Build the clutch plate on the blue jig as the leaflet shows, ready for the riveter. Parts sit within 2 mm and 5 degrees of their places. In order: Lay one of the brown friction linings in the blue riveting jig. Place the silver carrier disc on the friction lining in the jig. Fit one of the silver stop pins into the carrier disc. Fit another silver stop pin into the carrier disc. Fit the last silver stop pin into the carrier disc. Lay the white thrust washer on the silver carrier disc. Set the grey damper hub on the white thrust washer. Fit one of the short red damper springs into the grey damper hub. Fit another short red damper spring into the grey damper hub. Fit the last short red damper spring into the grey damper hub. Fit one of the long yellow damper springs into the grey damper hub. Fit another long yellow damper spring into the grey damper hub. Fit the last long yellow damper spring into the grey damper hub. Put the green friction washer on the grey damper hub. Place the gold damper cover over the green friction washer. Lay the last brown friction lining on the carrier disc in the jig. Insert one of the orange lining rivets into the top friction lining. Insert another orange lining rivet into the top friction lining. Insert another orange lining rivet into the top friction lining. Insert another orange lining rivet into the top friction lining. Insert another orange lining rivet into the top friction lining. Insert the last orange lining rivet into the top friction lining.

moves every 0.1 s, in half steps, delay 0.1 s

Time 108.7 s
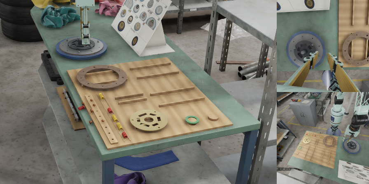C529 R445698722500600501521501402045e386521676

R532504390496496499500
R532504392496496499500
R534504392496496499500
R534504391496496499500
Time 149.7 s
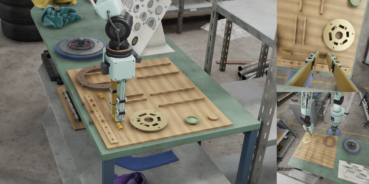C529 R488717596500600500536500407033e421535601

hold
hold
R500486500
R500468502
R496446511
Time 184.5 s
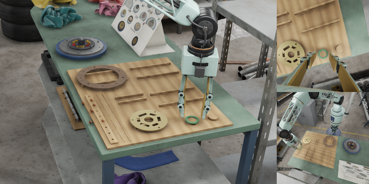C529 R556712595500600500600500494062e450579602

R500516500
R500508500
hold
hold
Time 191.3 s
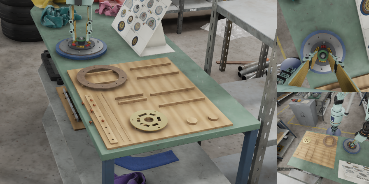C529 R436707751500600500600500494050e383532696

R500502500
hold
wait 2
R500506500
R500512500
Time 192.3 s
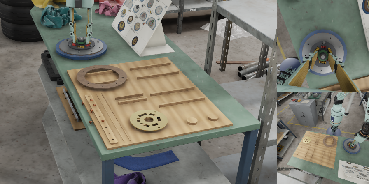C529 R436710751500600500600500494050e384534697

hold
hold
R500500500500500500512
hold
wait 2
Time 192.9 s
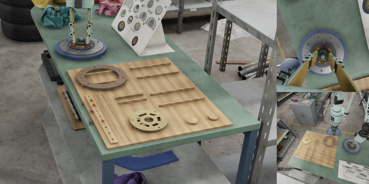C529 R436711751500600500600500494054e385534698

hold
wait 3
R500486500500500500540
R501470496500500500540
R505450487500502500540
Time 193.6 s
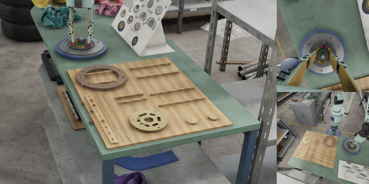C529 R436708750500600500600500494065e384533696

R513442476500502500540
R523452456500502500540
R533470435500502500540
R543490415500502502540
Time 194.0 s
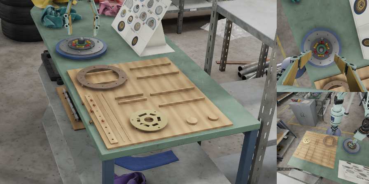C529 R439699744501600500600500492114e382527690

R550498404500502502529
R553502396498504502500
R553504396498504500500
R553504396
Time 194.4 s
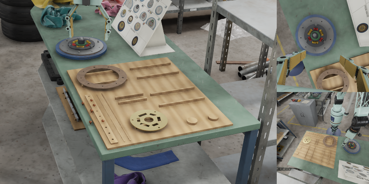C529 R450698724499600501600501490150e388524679

R551504396498504500500
R553502396
R553502396496504497500
R551502396496504497500
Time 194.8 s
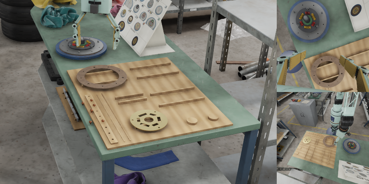C529 R462699700499600502599501488150e396523663

R551504396
R553504396496504499500
R553504398
R551504398496504499500
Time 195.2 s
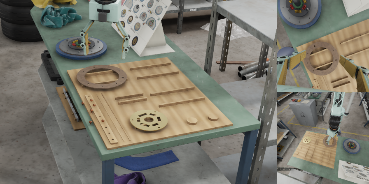C529 R471699681499600502599501486150e401523654

R551504396
R553504396496504497500
R553502396496504497500
R553504396496504497500
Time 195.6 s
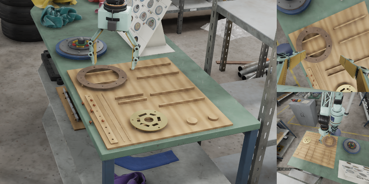C529 R482700660499600501599501484150e408525641

R553504396
R553504396496504497500
R553502398
R553504396498504500500
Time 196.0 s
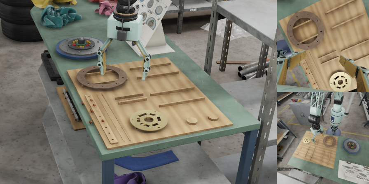C529 R492701638499600501598501481150e414528628

R553504396498504500500
R553504396496504497500
R551504398496504497500
R553504396
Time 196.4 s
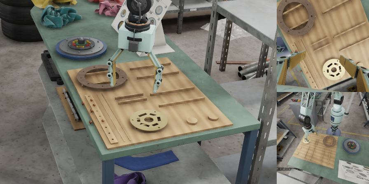C529 R503701617499600501598501479150e420533615

R553504398496504497500
R547506409
R539510424
R527528444496502497500
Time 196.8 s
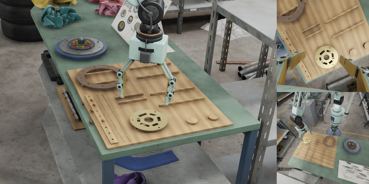C529 R513702597499600501597501477150e425539604

R517544467
R507546487
R503538496
R500520502
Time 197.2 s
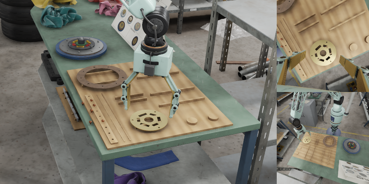C529 R516710591499600501597501476150e430546599

hold
hold
hold
hold
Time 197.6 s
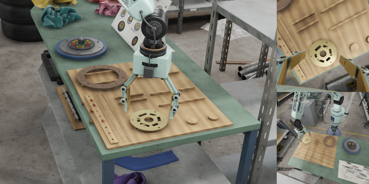C529 R516712591500600500597500476150e431547599

R502508502
R501518504
R501528504
R501530504
R502524502
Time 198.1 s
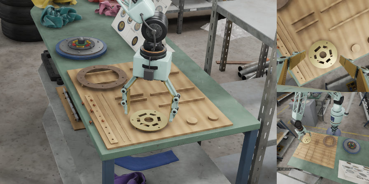C529 R516715591500600500597500476150e432549599

R502518500
hold
R500504500
hold
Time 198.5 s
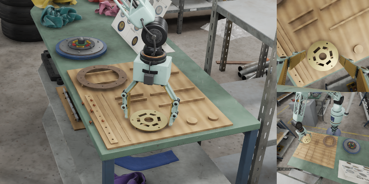C529 R517719592500600500597500476150e434551599

hold
R500500500500500500460
R500500500500500500460
R500500500500500500460
hold
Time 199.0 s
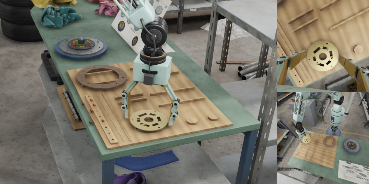C529 R517719592500600500597500476145e434551599

R500500500500500500460
R500500500500500500490
R500500500500500500490
R500500500500500500490
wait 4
R500486500
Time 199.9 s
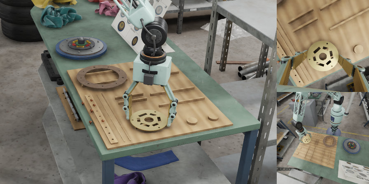C529 R516719592500600500597500476137e434551599

R500468502
R494442511
R489426522500498500500
R477430542500496500500
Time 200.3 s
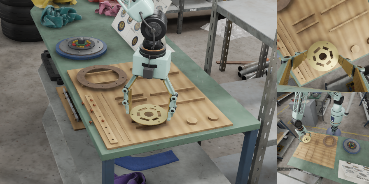C529 R516711593501600500597499476137e431547600

R468448561500496502500
R459472582500494502500
R453484595501492504500
R449492604502492502500
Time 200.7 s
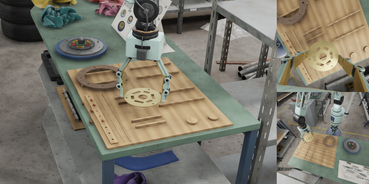C529 R509702607501600499598499480137e423537607

R449494604502492502500
R447494604502492502500
R447494604502492502500
R447496604504492503500
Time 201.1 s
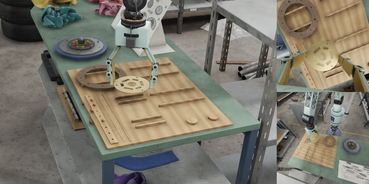C529 R498701628501600499599499485137e418531620

R447496604504492503500
R449496604504492503500
R446496606502492502500
R448496606502492502500
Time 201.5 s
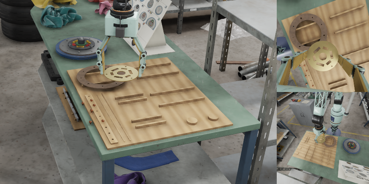C529 R487701650501600499600499491137e412527633

R447494604502492502500
R447494604504492503500
R447494604504494503500
R448496606504492503500
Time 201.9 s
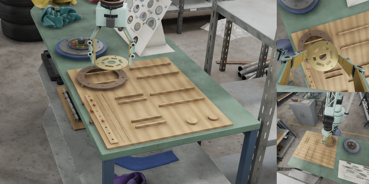C529 R475700674501600499600499497137e404524649

R448496606504492503500
R447496604502492502500
R447496604502492500500
R447496604504492501500
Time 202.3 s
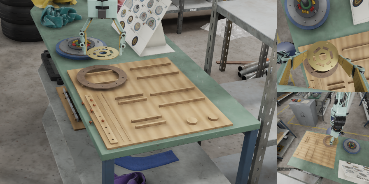C529 R466699693500600499600500502137e399523659

R447496604504492503500
R449494604504492503500
R448494606502492502500
R448496606502494500500
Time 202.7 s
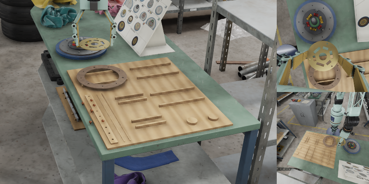C529 R455698714500600499600500507137e392523671

R449496604504492501500
R447496604504492501500
R449496602504492503500
R455504591502494502500
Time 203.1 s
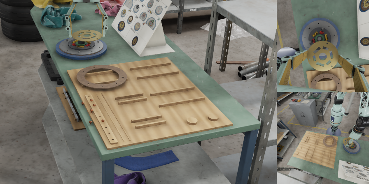C529 R444697736501600499599500512137e385525683

R465512575504494501500
R473530552504496501500
R484546531
R495550515
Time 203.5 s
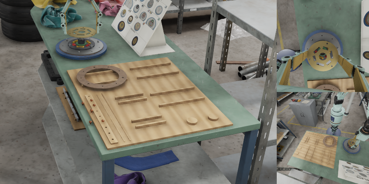C529 R437702750500600499599500516137e381529693

R499538504
R500520500
hold
hold
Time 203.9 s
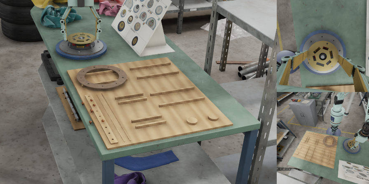C529 R437709751500600500599500516137e384533697

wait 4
R500502498
R500506498
R498508498
R498508498
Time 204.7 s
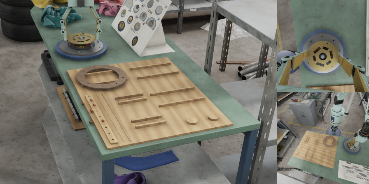C529 R437710751500600500599500516137e384534697

hold
hold
hold
hold
hold
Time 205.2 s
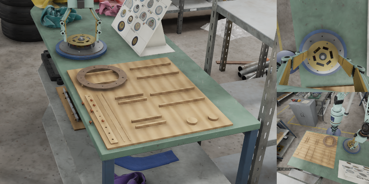C529 R436711751500600500599500516137e385534697

R500508500
R500518500
R500522500
R500516500
R500506500
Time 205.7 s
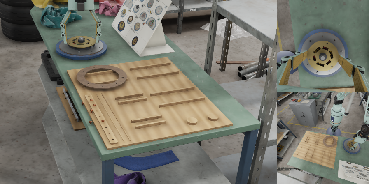C529 R436714751500600500599500516137e386536699

R500502500
hold
hold
hold
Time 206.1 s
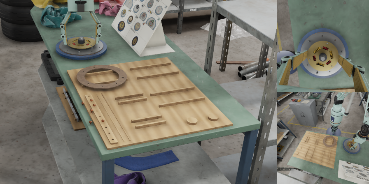C529 R436715751500600500599500516137e386537699

R500500500500500500512
hold
hold
hold
hold
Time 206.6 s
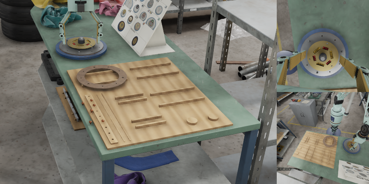C529 R436715751500600500599500516150e386537699

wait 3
R500492500
R500484500
R500478500
R500480500
R500488500
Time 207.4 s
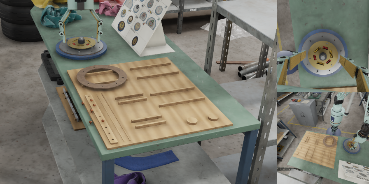C529 R436712751500600500599500516150e385535698

hold
hold
R500486500500500500460
R502470498500500500460
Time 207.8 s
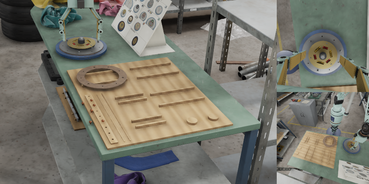C529 R436710751500600500599500516150e385534697

R506450491500500500460
R514444480
R526452462500498502460
R541470445500498502460
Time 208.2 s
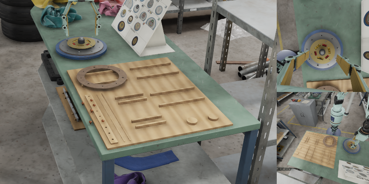C529 R438700748501600500599499516118e382529693

R553490427500500502460
R562498414500500500460
R565502409498500500463
R567504409498498500500
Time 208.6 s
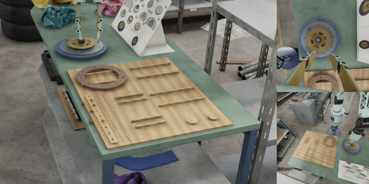C529 R449698732500600501599500517060e387526683

R567504409
R567504409
R565502409
R567504409
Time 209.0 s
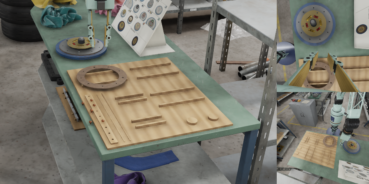C529 R463699714499600501598501518045e396526672

R567504409
R565504409496498497500
R563504408
R563504410
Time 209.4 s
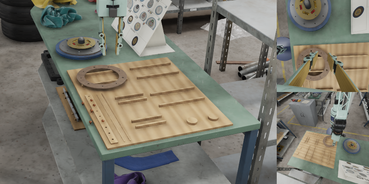C529 R476699695499600501598501519045e404528661

R559506420
R550510434498498498500
R534522454
R520536471
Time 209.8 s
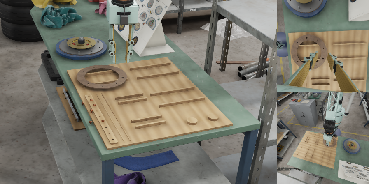C529 R488701679499600501598501520045e411531652

R508542489
R502534498
R498520500
hold
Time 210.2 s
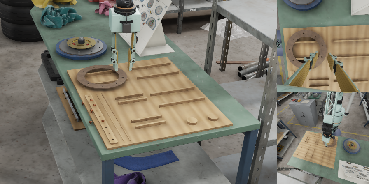C529 R489708677499600501598501520045e415535651

R500500500
hold
hold
hold
R500508502
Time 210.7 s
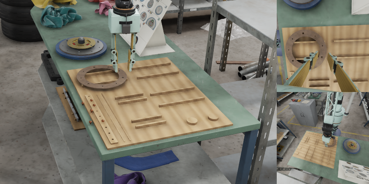C529 R489709677500600500598500520045e415536651

R499518504
R501528506
R501532506
R501528504
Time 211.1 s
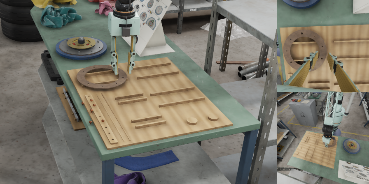C529 R489713677500600500598500520045e417538652

R500520502
R498508500
hold
hold
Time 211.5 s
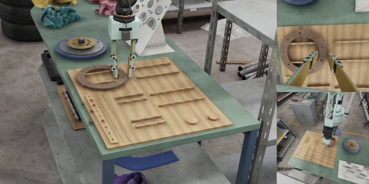C529 R489716678500600500598500520045e419540653

hold
R502500500500500500460
R502500500500500500460
R500500500500500500460
R500500500500500500460
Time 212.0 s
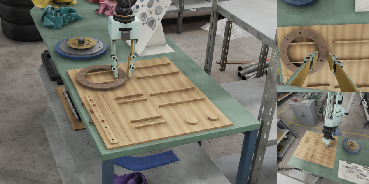C529 R489716678500600500598500520040e419540653

R500500500
R500500500
hold
hold
